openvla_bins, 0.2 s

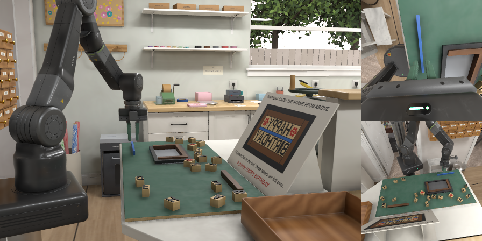R -194 69 1376, 0 99 16, 98 -3 19, 19. Camera 355, 0 -99 -16

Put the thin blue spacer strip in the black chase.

127 137 133 128 128 128 44
